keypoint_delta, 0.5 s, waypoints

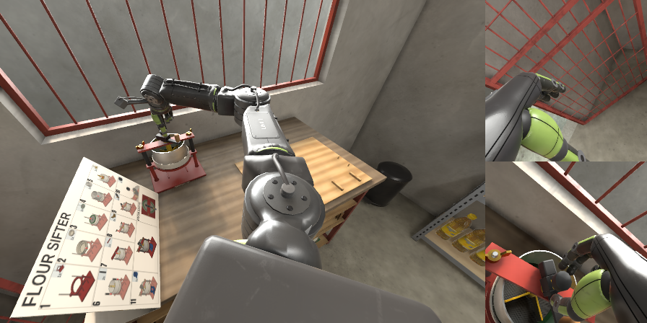R -318 390 616, 0 100 0, -47 0 88, 36, tips 15 22 124, 24 72 126, 7 72 126, -10 40 66, -21 39 58. L -442 225 -302, -1 100 1, 99 1 -14, 96, tips 15 12 123, 21 -106 124, 4 -106 125, -13 -107 122, -28 -104 102. Base. Head -72 42. Camera 641, 0 67 74, 100 0 0

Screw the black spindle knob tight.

R498500501524500538476499462t500503500i500496500m500496500r500500500l500500500 L499500500 B500500500 E501500
